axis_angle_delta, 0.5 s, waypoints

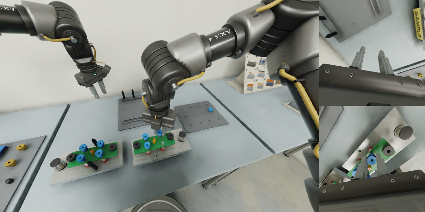R 378 4 978, -1 -3 -100, -28 -96 3, 21. L 550 300 1040, 0 0 -100, -92 39 0, 34. Base. Head 1 43. Camera 133 2 1352, 73 1 -68, 2 -100 0

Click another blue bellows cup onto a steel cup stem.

right position: 0.0 0.0 -0.9; gripper: 0.0
left position: 0.0 0.0 0.0
head: -0.2 0.0
